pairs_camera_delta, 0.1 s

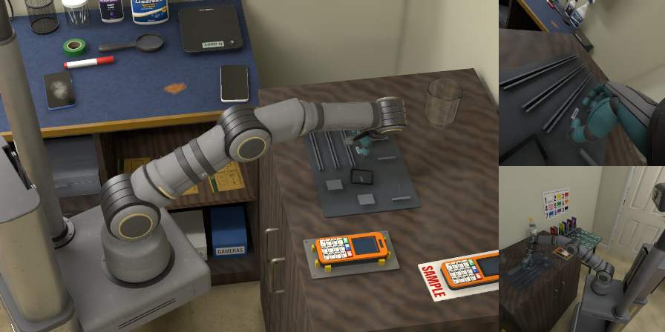R 248 -41 1872, 1 70 71, -21 -69 69, 18, tips 14 18 90, 14 61 92, 5 37 62. Base. Camera 1305, -1 -71 -70

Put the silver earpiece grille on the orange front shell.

position x=-1 y=+6 z=+8 rotation rx=+0.8 ry=-0.3 rz=+0.3 grip=-1 thumb thumb_x=+0 thumb_y=+0 thumb_z=+0 index index_x=+0 index_y=+0 index_z=+0 middle middle_x=+0 middle_y=+0 middle_z=+0 | base forward=+0 left=+0 turn_left=+0.0
